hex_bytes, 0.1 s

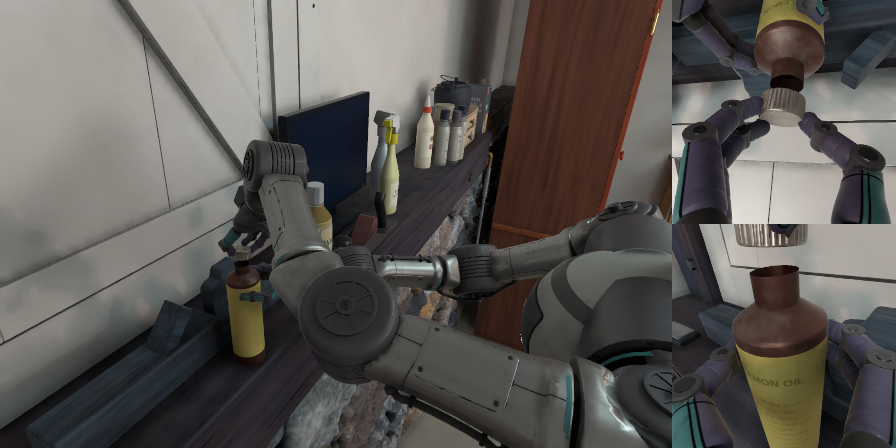R -134 374 581, -98 5 -20, -20 0 98, 43, tips 0 -28 96, 8 26 97, -8 26 97. L -136 306 578, -38 84 39, -70 2 -72, 18, tips 0 14 94, 8 -16 97, -8 -13 96. Camera 509, 0 42 91, 100 -1 0

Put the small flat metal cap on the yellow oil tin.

800800800800800800AAB8008008008008008008008008008098118138427CA7D4F77800800800800800800800800800
